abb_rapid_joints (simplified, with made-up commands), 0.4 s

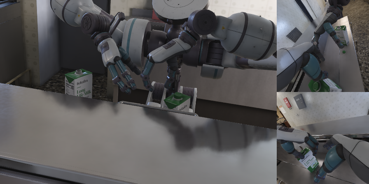R joints 18 124 33 132 107 -22 77, 603 -89 227, -6 71 -71, 100 5 -3, 119, tips 21 -12 152, 30 127 155, 6 128 155. L joints 147 45 -82 118 101 -67 21, 610 2 224, 0 -1 -100, -53 85 -1, 44, tips 21 -26 153, 30 -90 155, 6 -90 154. Torso joints 275. Camera 1692 129 689, -89 -16 -42, -21 97 8
T_ROB_R: MoveAbsJ [17.9,124.2,32.6,132.3,106.5,-22.2,77.5], v10, fine, tool0;
T_ROB_R: g_MoveTo 119.0;
T_ROB_R: Set_thumb [21.4,-12.2,152.3];
T_ROB_R: Set_index [30.2,126.8,154.5];
T_ROB_R: Set_middle [5.8,128.1,154.6];
T_ROB_L: MoveAbsJ [146.9,44.9,-81.6,118.4,101.5,-66.9,20.7], v10, fine, tool0;
T_ROB_L: g_MoveTo 44.1;
T_ROB_L: Set_thumb [21.2,-25.7,153.4];
T_ROB_L: Set_index [30.2,-90.1,154.8];
T_ROB_L: Set_middle [5.9,-90.2,154.2];
Set_torso [274.7];

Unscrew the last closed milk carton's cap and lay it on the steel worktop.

T_ROB_R: MoveAbsJ [16.4,133.0,36.0,137.3,73.7,-24.0,121.9], v150, fine, tool0;
T_ROB_R: Set_thumb [21.4,-12.5,152.2];
T_ROB_R: Set_index [30.2,128.1,154.8];
T_ROB_R: Set_middle [5.9,127.9,154.6];
T_ROB_L: MoveAbsJ [145.0,47.9,-79.1,114.7,108.6,-69.3,6.5], v150, fine, tool0;
T_ROB_L: g_MoveTo 43.9;
T_ROB_L: Set_thumb [21.2,-26.4,153.8];
T_ROB_L: Set_index [30.2,-90.3,154.9];
T_ROB_L: Set_middle [6.0,-89.9,154.1];
